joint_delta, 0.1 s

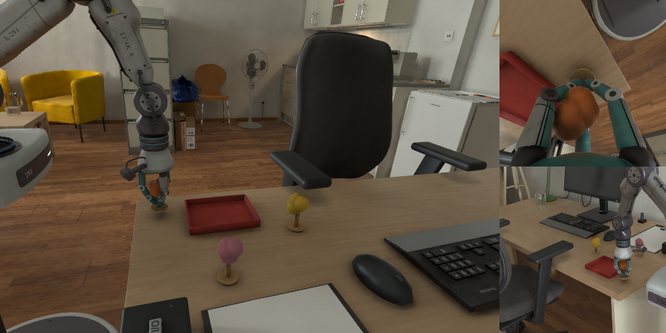R joints 1 41 121 18 -114, 381 -7 44, 0 0 -100, -38 92 0, 2, tips 0 -8 123, 6 4 123, -6 3 123. Torso joints 565. Camera 397 -637 379, 28 88 -38, 96 -28 5

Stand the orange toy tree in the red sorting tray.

R499505387608571498t500504498i495497497m506497497
